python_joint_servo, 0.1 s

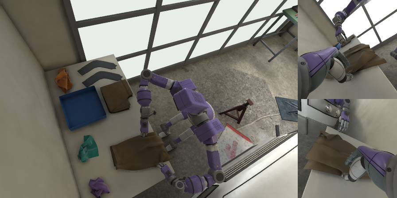R joints 128 50 -105 121 84 -43 7, 454 -59 102, 1 0 -100, 42 91 0, 31, tips 15 25 124, 21 70 125, 4 72 125, -13 72 122. L joints 53 68 -28 96 127 -69 -79, 443 258 60, 6 -36 -93, -13 92 -37, 28, tips 15 -25 124, 21 -68 125, 4 -68 125, -13 -69 122. Torso joints 368. Base. Camera 790 240 1469, -33 -36 -87, -88 45 15
right.servo_j([2.230, 0.881, -1.830, 2.106, 1.472, -0.743, 0.121])
right.gripper.move(0.031)
right.move_thumb(0.015, 0.025, 0.124)
right.move_index(0.021, 0.070, 0.125)
right.move_middle(0.004, 0.072, 0.125)
right.move_ring(-0.013, 0.072, 0.122)
left.servo_j([0.924, 1.196, -0.484, 1.679, 2.208, -1.198, -1.378])
left.gripper.move(0.028)
left.move_thumb(0.015, -0.025, 0.124)
left.move_index(0.021, -0.068, 0.125)
left.move_middle(0.004, -0.068, 0.125)
left.move_ring(-0.013, -0.069, 0.122)
torso.move(0.368)
base.move(0.000, 0.000, 0.000)

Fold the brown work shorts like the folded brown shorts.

right.servo_j([2.199, 0.839, -1.830, 2.139, 1.473, -0.720, 0.069])
right.gripper.move(0.032)
right.move_thumb(0.015, 0.023, 0.124)
right.move_index(0.021, 0.071, 0.125)
right.move_middle(0.004, 0.070, 0.125)
left.servo_j([1.034, 1.254, -0.558, 1.825, 2.083, -1.206, -1.194])
left.gripper.move(0.032)
left.move_thumb(0.015, -0.023, 0.124)
left.move_index(0.021, -0.070, 0.125)
left.move_middle(0.004, -0.070, 0.125)
left.move_ring(-0.013, -0.071, 0.122)
torso.move(0.369)
